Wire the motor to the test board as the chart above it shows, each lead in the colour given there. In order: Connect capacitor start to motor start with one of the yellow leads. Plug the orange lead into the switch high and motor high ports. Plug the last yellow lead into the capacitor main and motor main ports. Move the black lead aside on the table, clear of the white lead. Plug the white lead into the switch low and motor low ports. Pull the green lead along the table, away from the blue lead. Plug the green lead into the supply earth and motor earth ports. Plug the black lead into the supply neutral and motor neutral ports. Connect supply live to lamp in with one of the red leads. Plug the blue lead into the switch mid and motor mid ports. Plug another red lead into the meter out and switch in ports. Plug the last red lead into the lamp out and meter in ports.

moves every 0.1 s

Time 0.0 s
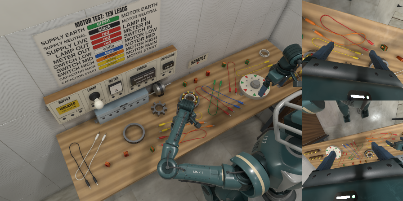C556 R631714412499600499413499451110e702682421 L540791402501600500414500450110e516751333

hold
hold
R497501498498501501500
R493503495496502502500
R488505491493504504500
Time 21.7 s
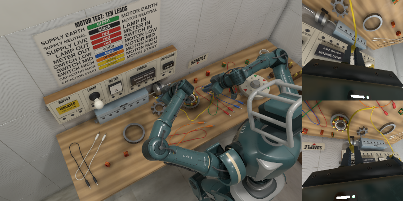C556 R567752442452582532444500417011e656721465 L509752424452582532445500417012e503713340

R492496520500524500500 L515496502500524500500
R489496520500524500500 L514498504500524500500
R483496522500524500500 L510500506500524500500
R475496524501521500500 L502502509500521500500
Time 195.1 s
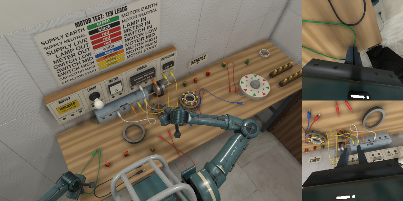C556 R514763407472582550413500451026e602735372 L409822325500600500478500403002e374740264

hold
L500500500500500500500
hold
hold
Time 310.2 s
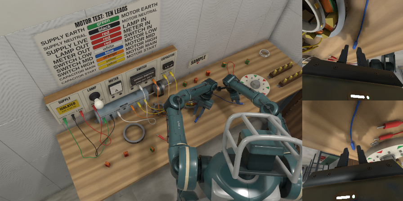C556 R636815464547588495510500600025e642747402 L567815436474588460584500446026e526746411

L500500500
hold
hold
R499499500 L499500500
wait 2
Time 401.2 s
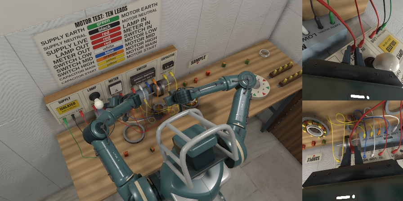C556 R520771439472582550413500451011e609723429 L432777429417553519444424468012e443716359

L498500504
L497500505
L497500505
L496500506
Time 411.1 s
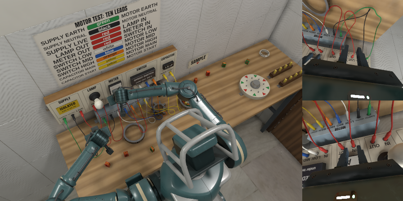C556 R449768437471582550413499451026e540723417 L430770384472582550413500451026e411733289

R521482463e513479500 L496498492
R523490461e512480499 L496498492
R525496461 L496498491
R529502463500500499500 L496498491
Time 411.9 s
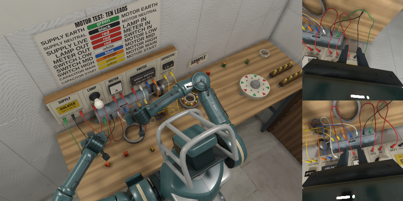C556 R474765408470581551413499451026e553713421 L427768376472582550413500451026e413737280

R524514493 L498499496
R513508496500501500500
L499500499
R500501500500500499500
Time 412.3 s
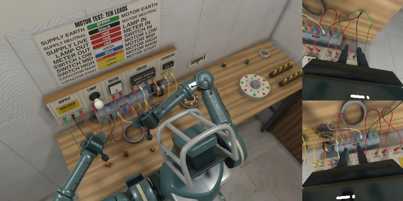C556 R480768406470581551413499451026e557713422 L427768375472582550413500451026e413738279

hold
hold
hold
hold
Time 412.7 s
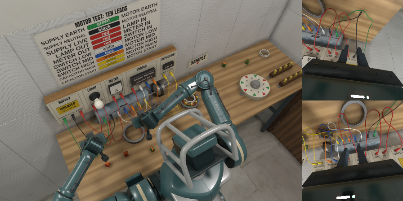C556 R480768406471581551413499451026e556713422 L426767375472582550413500451026e413738279

hold
hold
hold
hold
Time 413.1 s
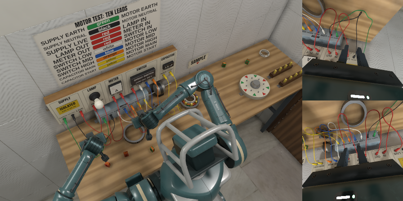C556 R480768406471581551413499451026e556713422 L426767375472582550413500451026e413738279

done
